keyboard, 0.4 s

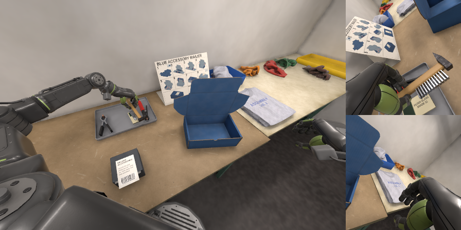R 419 335 221, 13 91 39, 28 -41 87, 29, tips 15 25 124, 21 69 125, 4 69 125, -12 69 121, -27 71 109. L -236 461 508, 1 100 2, -85 2 -53, 12, tips 16 -36 122, 20 -64 125, 4 -63 124, -12 -62 121, -28 -61 110. Base. Head 18 46. Camera 586, 0 72 69, 100 0 0

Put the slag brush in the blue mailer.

L> d89 r9 s30 k3 q8 l1 x12
